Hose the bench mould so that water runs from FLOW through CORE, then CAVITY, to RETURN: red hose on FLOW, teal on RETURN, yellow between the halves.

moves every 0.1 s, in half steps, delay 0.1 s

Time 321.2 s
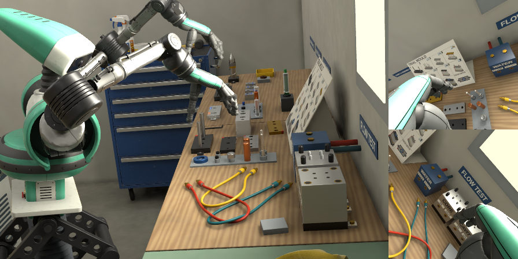C516 R496600622500600499596500529096t515488623i521606624m504606625r487607622l472604602e426564545 L494575709501600500404501471096t515512623i521394624m504394625r487393622l472396602e416567755

hold
B500498495
B500494483
B500488467
B500482451
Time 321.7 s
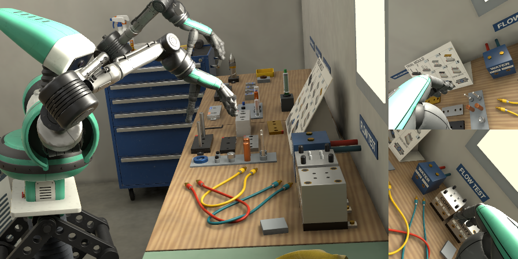C516 R496600618500600499596501526096t515488623i521606624m504606625r487607622l472604602e424564543 L496575705501600500404501474096t515512623i521394624m504394625r487393622l472396602e419567753

B500478439
B499475431
B499474428
B499475430
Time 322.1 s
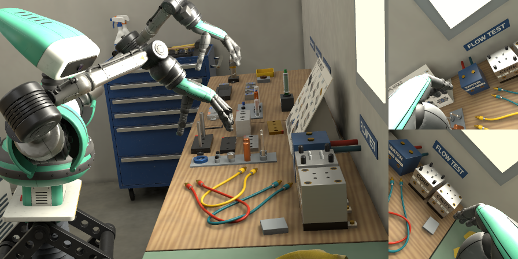C516 R490600587499600499600501509096t515488623i521606624m504606625r487607622l472604602e408564528 L506576671501600500400501491096t515512623i521394624m504394625r487393622l472396602e437567736

B500478437
B500482447
B500486461
L500500506 B500492478
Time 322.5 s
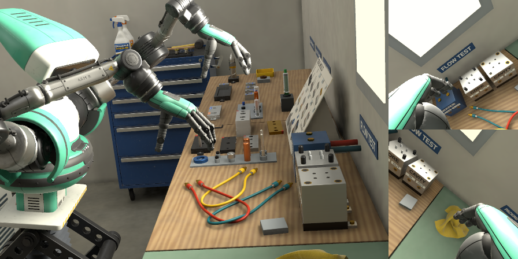C516 R480600561500600500600500493096t515488623i521606624m504606625r487607622l472604602e387564514 L509575642501600500400501507096t515512623i521394624m504394625r487393622l472396602e453567714

hold
hold
hold
hold
